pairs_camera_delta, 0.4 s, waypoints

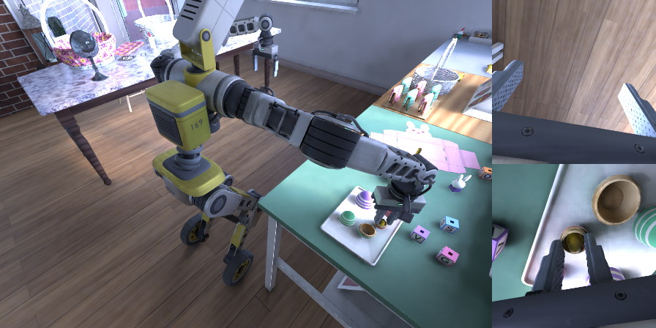R 411 166 697, 3 73 69, -99 -9 13, 24. L 93 -458 1150, 4 73 69, -75 -43 50, 110. Base. Camera 652, -4 -73 -69

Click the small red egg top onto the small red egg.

R: position x=+1 y=-11 z=-9 grip=+13 | base forward=+0 left=+0 turn_left=+0.0
